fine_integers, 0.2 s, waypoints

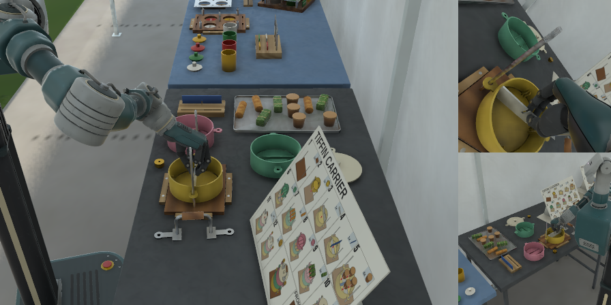R 421 -253 77, 1 -21 -98, 98 -18 5, 0, tips 15 39 123, 23 54 125, 6 53 125, -10 43 56, -22 42 51. Base. Camera 259 -1294 867, 19 79 -58, 97 -25 -1
42140,-25329,7686,22848,18860,-1904,0,1519,3911,12342,2293,5363,12485,582,5258,12485,-1044,4333,5562,-2192,4166,5055,0,0,0

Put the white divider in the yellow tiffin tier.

42177,-25347,7127,22852,18868,-1889,0,1519,4814,12040,2193,4846,12284,549,4753,12250,-1067,4365,5540,-2149,4162,5052,-6,-11,2
